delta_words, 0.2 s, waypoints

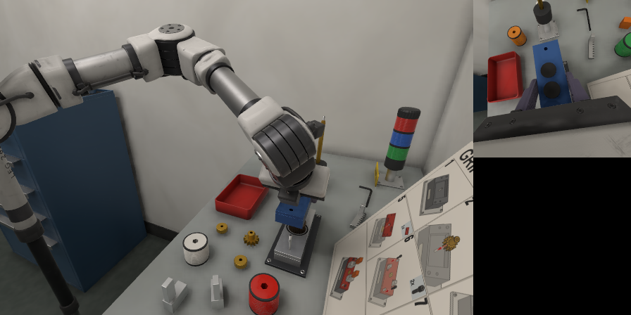R 124 299 438, 29 75 60, 90 0 -44, 52. Base. Camera 409, -1 44 90, 100 2 0

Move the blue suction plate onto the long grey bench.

R right 2 up 31 away 128 tipaway 0 close 10 B499500500
